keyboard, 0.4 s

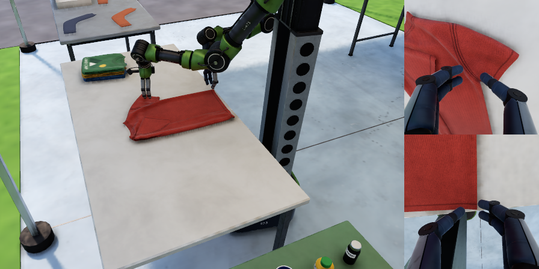R 41 855 1486, -2 100 5, -40 -6 91, 23, tips 0 -21 145, 12 20 146, -12 19 146. L -263 849 1383, 1 98 -17, -3 17 98, 31, tips 0 24 145, 12 -24 146, -12 -24 146. Base. Camera 912, 0 62 78, 100 0 0

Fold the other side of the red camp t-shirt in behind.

R> a1 f8 w4 k1 L> a13 f10 w28 i4 q9 j1 x1
